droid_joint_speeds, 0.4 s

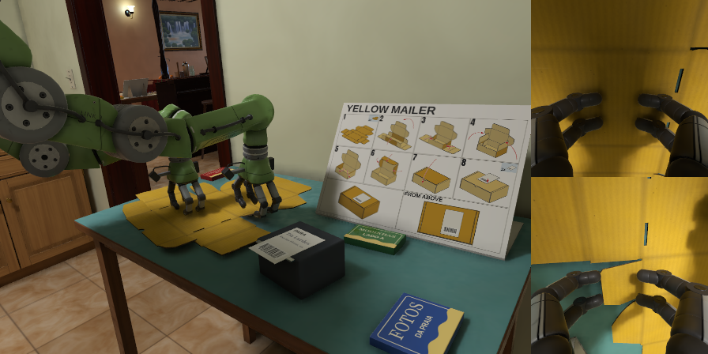R joints -6 15 40 39 151 113 65, 591 -109 22, 1 14 -99, 8 99 14, 44, tips 18 -30 130, 18 30 131, -18 30 131, -18 -30 131. L joints -15 4 25 73 134 128 54, 501 87 0, 0 0 -100, 9 100 0, 44, tips 18 30 130, 18 -30 130, -18 -30 130, -18 30 130. Torso joints 712. Base. Camera 39 -821 388, 61 73 -29, 75 -66 -8

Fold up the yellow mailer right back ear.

[-0.18, 0.09, 0.04, -0.01, -0.08, 0.14, 0.12, 0.66, 0.000, 0.000, 0.000, 0.000, 0.000, 0.000, 0.000, 0.000, 0.000, 0.000, 0.000, 0.000, 0.00, 0.00, -0.01, -0.01, 0.01, -0.01, 0.01, 0.65, 0.000, 0.000, 0.000, 0.000, 0.000, 0.000, 0.000, 0.000, 0.000, 0.000, 0.000, 0.000, -0.001, 0.000, 0.000, 0.000]
